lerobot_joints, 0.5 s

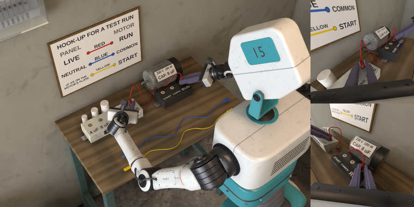R joints 63 49 -88 82 -120 12 15, 666 -194 73, 71 46 -53, 54 -84 0, 11. L joints 39 14 -23 57 -103 44 -61, 708 91 70, 61 -67 -43, -74 -67 0, 21. Torso joints 396. Camera -443 808 1545, 54 -40 -74, -62 -79 -2
{"right_j1.pos": 62.6, "right_j2.pos": 48.9, "right_j3.pos": -87.7, "right_j4.pos": 82.4, "right_j5.pos": -119.7, "right_j6.pos": 12.0, "right_j7.pos": 15.2, "right_grip.pos": 9, "left_j1.pos": 39.1, "left_j2.pos": 14.4, "left_j3.pos": -23.3, "left_j4.pos": 56.7, "left_j5.pos": -102.9, "left_j6.pos": 44.3, "left_j7.pos": -60.6, "left_grip.pos": 17, "t1.pos": 395.6}

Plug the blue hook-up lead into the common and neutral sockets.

{"right_j1.pos": 62.4, "right_j2.pos": 49.4, "right_j3.pos": -87.2, "right_j4.pos": 83.2, "right_j5.pos": -120.3, "right_j6.pos": 12.5, "right_j7.pos": 15.6, "right_grip.pos": 19, "left_j1.pos": 38.8, "left_j2.pos": 14.8, "left_j3.pos": -23.4, "left_j4.pos": 57.7, "left_j5.pos": -103.2, "left_j6.pos": 44.4, "left_j7.pos": -59.7, "left_grip.pos": 19, "t1.pos": 395.6}
